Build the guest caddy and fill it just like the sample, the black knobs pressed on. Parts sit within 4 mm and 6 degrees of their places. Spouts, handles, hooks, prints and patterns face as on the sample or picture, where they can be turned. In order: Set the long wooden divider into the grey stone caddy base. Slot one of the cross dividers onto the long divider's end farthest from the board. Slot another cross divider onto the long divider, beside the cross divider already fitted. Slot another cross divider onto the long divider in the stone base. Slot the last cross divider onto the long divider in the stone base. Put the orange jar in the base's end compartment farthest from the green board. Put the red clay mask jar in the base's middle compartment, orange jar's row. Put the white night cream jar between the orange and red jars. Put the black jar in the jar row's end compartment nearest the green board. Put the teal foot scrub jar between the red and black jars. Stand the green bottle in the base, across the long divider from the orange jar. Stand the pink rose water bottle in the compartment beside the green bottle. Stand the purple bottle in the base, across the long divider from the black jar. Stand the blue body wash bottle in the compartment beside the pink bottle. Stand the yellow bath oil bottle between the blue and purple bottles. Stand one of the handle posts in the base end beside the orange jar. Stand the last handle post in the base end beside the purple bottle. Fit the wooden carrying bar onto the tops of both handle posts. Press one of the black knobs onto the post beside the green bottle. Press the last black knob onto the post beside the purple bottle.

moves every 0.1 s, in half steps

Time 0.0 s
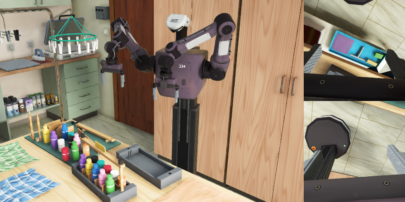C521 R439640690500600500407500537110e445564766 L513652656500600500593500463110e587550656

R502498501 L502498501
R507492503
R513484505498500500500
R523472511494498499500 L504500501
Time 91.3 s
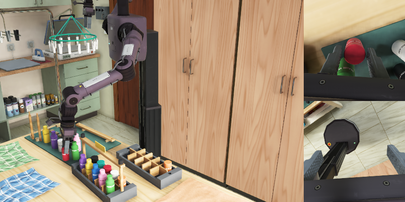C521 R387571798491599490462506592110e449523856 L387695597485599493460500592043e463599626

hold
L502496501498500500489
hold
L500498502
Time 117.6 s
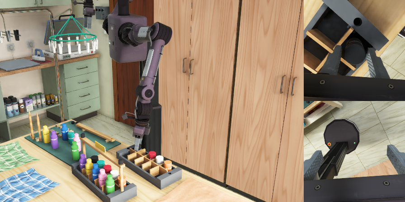C521 R387571798491599490462506592110e448523856 L476693602484599504523500597043e505557629

L501484504
L501470504
L493454506
L480444511
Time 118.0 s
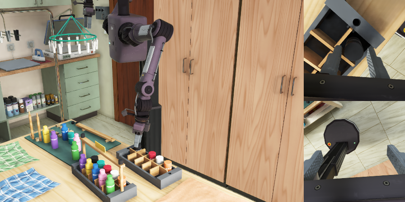C521 R387571798491599490462506592110e448523856 L475688603484599504523500597043e507552631

L452448521500502500500e519476518
L426458534500504500500
L409474540500504500500
L405488541500504500500
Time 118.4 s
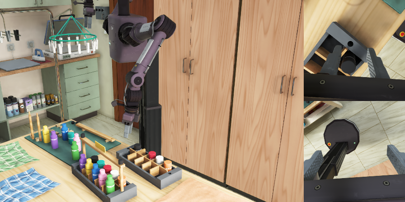C521 R387571799491599490462506592110e449523856 L461678609484599504525500597043e509550633

L403494541500504500500
L403496543500504500500
L404496545500506502500
L403496543
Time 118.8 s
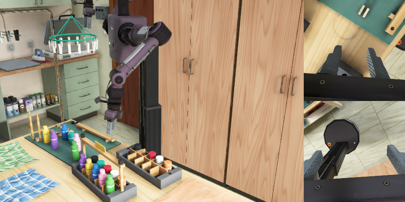C521 R387571798491599490462506592110e449523856 L439678618484599505528500596043e503558628

L403496543500504500500
L403498543500504500500
L403498543500504500500
L403496543500506500500
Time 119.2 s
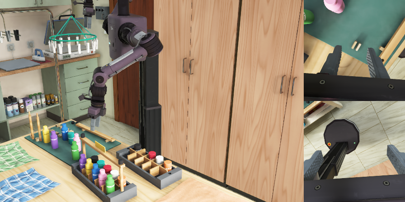C521 R387571798491599490462506592110e449523856 L418678627484599506531499595043e492571623

L405496542
L405500542498504500500e422556491
L405506542498504500500e413554498
L411514541500504500500e413548504
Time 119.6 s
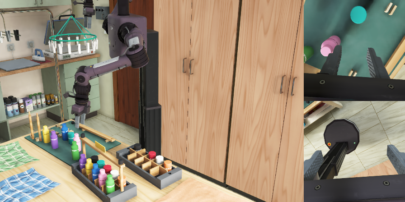C521 R387571799491599490462506592110e449523856 L396678636484599506534500594043e475583621

L430530533500504500500
L452540523
L476536514
L493528506
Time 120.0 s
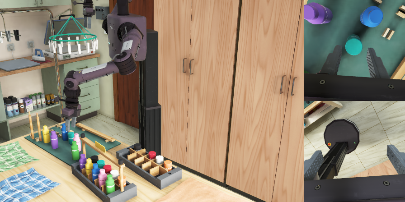C521 R387571799491599490462506592110e449523856 L384686641485599506536500593043e463591623

L502516500
hold
hold
L500498502
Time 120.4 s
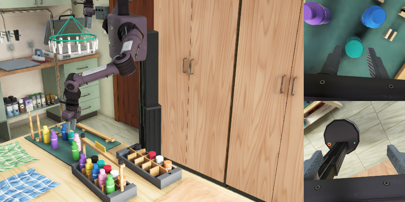C521 R387571799491599490462506592110e449523856 L384688641484599506536500593043e463592624

L500500502
L500514502
L500528502500502500500
L502530501
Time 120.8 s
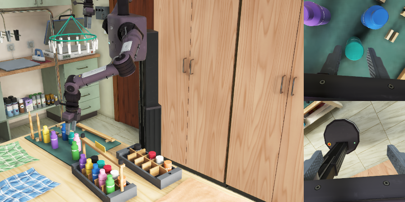C521 R387571799491599490462506592110e449523856 L384691641484599506537500593043e462593624

L502524501
L502514501
L502504501
hold
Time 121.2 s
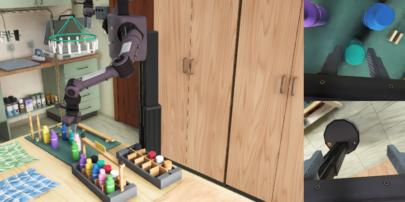C521 R387571799491599490462506592110e449523856 L384695641484599506537500593043e461595625

L502498501500500500489
hold
hold
hold
hold
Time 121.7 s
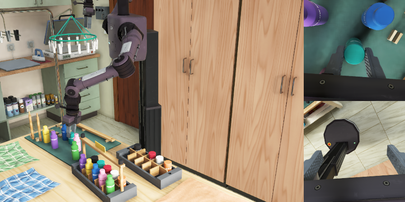C521 R387571799491599490462506592110e449523856 L384695641484599506537500593034e461595625

hold
hold
L500498502500500500497
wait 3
L502486501
L502470501
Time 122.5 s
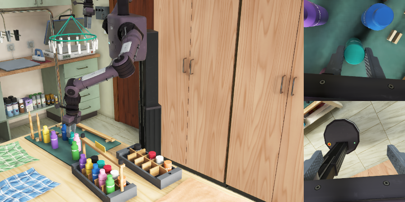C521 R387571799491599490462506592110e449523856 L384694641485599506537500593034e461595625

L506448499
L515432494500498500500
L535424484500496500500
L558428474500496500500
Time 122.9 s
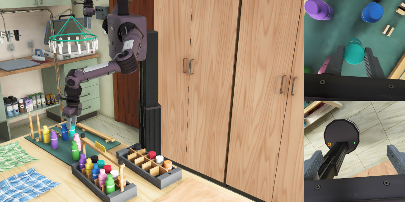C521 R387571799491599490462506592110e449523856 L387681639484599506535500594034e467588622

L578444465500494500500
L591466458500492500500
L596484455500492500500
L596496455500492500500
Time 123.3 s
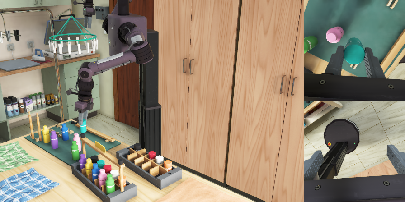C521 R387571799491599490462506592110e449523856 L406672630484599505530500595034e486575622

L598500455500492500500
L596498455500492500500
L597498457500492500500
L599498457500494500500e552450529
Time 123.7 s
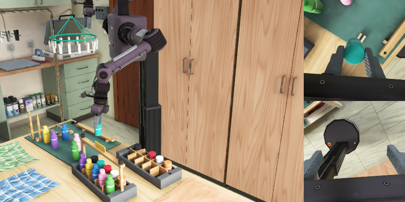C521 R387571798491599490462506592110e449523856 L430672618484599504524500597034e503559628

L598498455500492500500e544452529
L596496455500492500500e540454530
L599498457500492500500
L599498457500492500500
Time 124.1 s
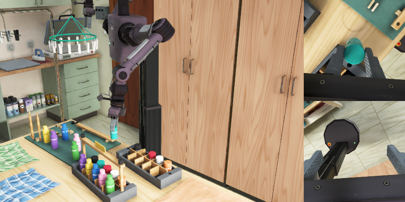C521 R387571798491599490462506592110e448523856 L452672608483598503518500598034e510550634

L598498455500492500500
L596498455500492500500
L597500457500492500500
L593506458500492498500
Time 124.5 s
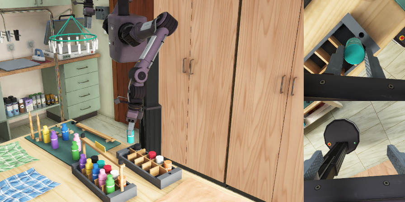C521 R387571798491599490462506592110e448523856 L470672599483598503513500599034e512546637

L580516463498494499500
L564522473498494500500
L538524485e501520494
L515524494
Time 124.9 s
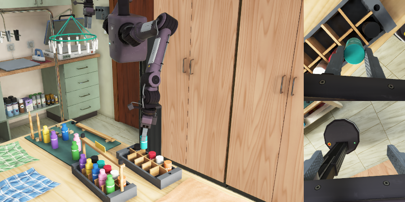C521 R387571798491599490462506592110e449523856 L484677592483599501509500600034e512548636

L504514501
hold
L500498502
hold
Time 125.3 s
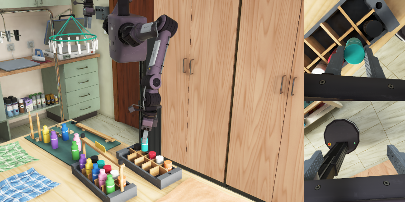C521 R387571799491599490462506592110e449523856 L485679592483599501509500600034e511549635

L500502502
L500516502
L500534502
L500548502
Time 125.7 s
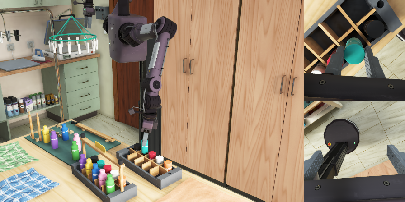C521 R387571799491599490462506592110e449523856 L485683592483599501508500600034e510552633

L499552502
L499542502
L501526504500498500509
L503510503
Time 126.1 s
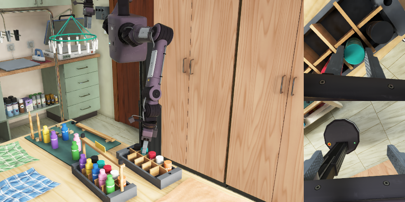C521 R387571798491599490462506592110e449523856 L485693592483599501508500600034e506558630

L501500504500500500500
hold
hold
hold
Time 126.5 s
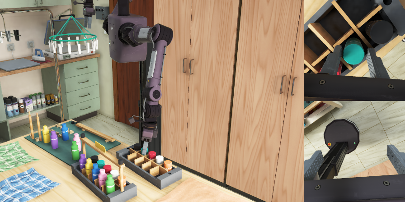C521 R387571799491599490462506592110e449523856 L485693592483599501508500600043e506558630

hold
L500498502
hold
L500496502
L500486502
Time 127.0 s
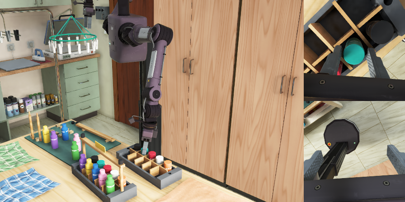C521 R387571799491599490462506592110e449523856 L485693592483599501508500600043e506558630

L499474502500500500495
L491460504
L477452505
L448456508
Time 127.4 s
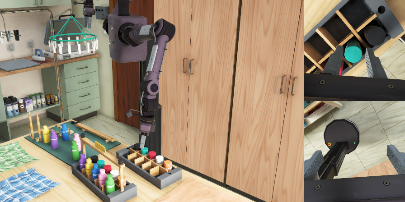C521 R387571799491599490462506592110e449523856 L481684592483599501508500600038e509553632

L422464508e505498503
L406474510500502500500e497512495
L399482509e487520487
L400486511e479526482
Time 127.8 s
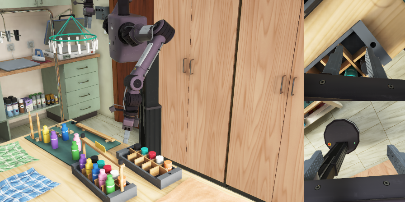C521 R387571798491599490462506592110e448523856 L460679594483599501509500600038e508555631

L400486511e473530480
L400486511500502500500e473534480
L402486510
L402486510
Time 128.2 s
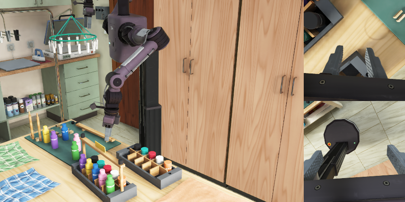C521 R387571798491599490462506592110e448523856 L435676596483599502510500600038e499564626

L402488510
L400486511
L400488511500502500500
L402492510
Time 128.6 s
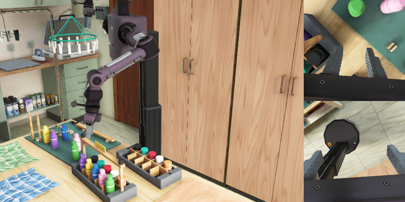C521 R387571798491599490462506592110e449523856 L415674598483599502510500599038e490572622

L406496511
L420506510
L440518508
L466522504498502500500
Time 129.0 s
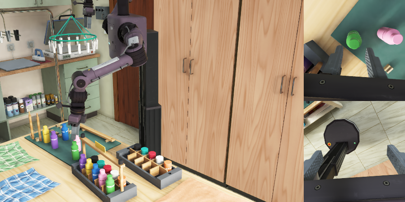C521 R387571798491599490462506592110e449523856 L399677599483599502511500599038e477580621

L488520503
L501512504
hold
hold
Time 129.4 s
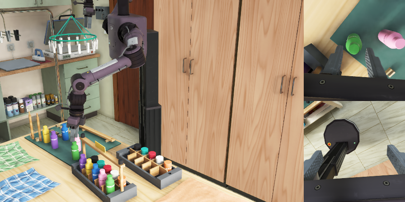C521 R387571798491599490462506592110e449523856 L399680599483599502511500599038e474582621

L500498502
L500502502
L499514502
L500528502
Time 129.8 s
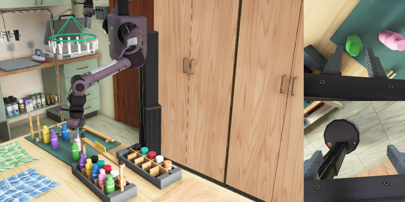C521 R387571799491599490462506592110e449523856 L398682599483599502511500599038e474583621

L500532502
L500528502
L502514501
L503502503
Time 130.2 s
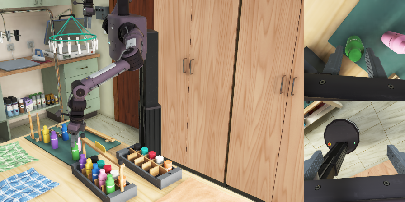C521 R387571798491599490462506592110e449523856 L398687599483599502511500599038e472585621

L501498504
L500498502500498502480
hold
L500498502500500500500
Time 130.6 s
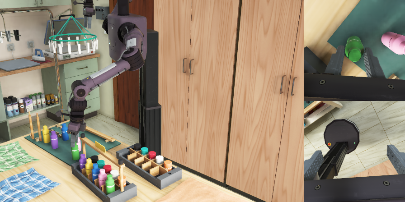C521 R387571799491599490462506592110e449523856 L398687599483598502511500599026e472585621

hold
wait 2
L502498501500500500496
hold
hold
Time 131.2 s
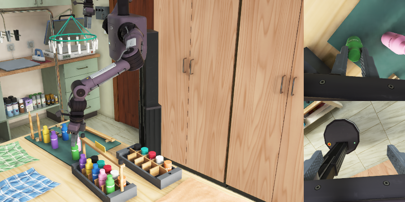C521 R387571798491599490462506592110e449523856 L398687599483598502511500599021e472585621

L502484501
L502468501
L504446501498498500500
L514430499500496500500
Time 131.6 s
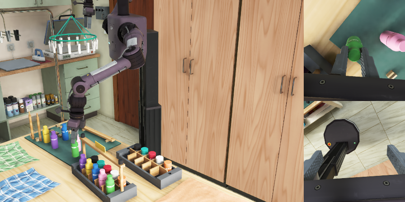C521 R387571798491599490462506592110e449523856 L399681599483598501510500599021e475582621

L536420488500486500500
L558422476500478500500
L578444465500470500500
L589470461500466500500
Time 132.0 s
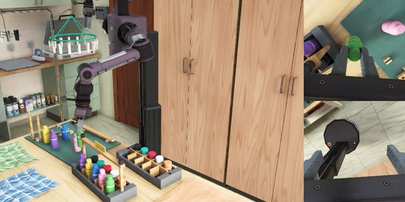C521 R387571799491599490462506592110e449523856 L410666593483598499494501600021e487573622

L595488458500464500500
L595498458500462500500
L595502458500462500500
L597500457500462500500
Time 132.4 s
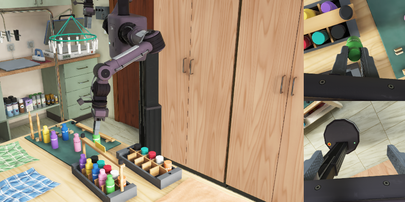C521 R387571798491599490462506592110e449523856 L431665583484598494466500594021e498564625

L597500457500462500500e537478518
L597502457500464500500
L597502457500464500500
L599502459500462498500
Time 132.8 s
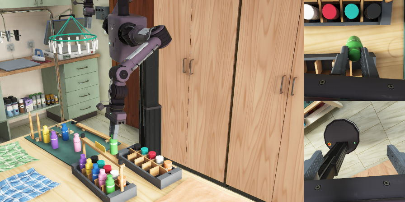C521 R387571798491599490462506592110e449523856 L453666573486599490441500581021e505560629

L595500459498462500500
L597500459498462500500
L597500459500462500500
L597502459500464498500
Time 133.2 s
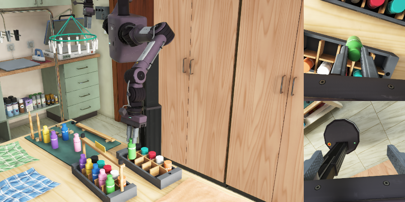C521 R387571798491599490462506592110e449523856 L474667563489598486420500560021e508557631

L595502458500464498500
L593504460500464500500
L582506465498468500500
L569510472498474500500
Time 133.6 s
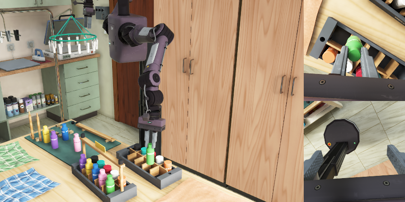C521 R387571798491599490462506592110e449523856 L494668554493598484407500537021e507559630

L545514483500482500500
L525516492500490498500
L510508498
hold
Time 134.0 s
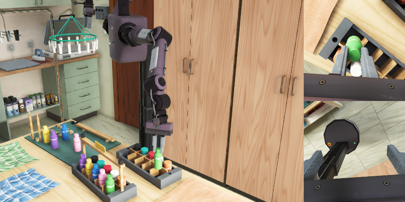C521 R387571798491599490462506592110e449523856 L500671551495599483404500528021e504562628

hold
hold
L501516504
L503536503
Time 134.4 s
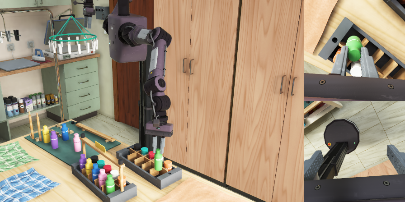C521 R387571799491599490462506592110e449523856 L501675551495599483404500529021e503564627

L500550502
L500552502
L501542504
L503526503500500500517
